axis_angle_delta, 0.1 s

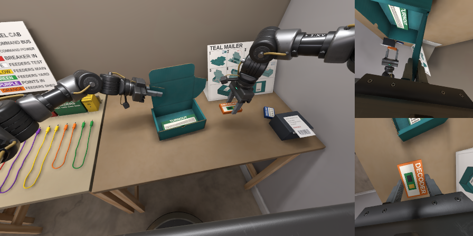R 565 -308 125, -1 12 -99, 100 6 0, 54. L 648 17 166, 15 -90 -42, 99 17 0, 9. Base. Camera 126 -9 609, 63 -7 -77, -11 -99 0

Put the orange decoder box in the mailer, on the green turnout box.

right position: 1.4 5.7 -0.2; rotation: 0.01 0.00 1.00 3.9; gripper: 4.4
left position: 0.1 0.0 -0.1; rotation: 0.99 0.14 -0.03 0.3; gripper: 0.4
base: 0.0 0.0 0.0
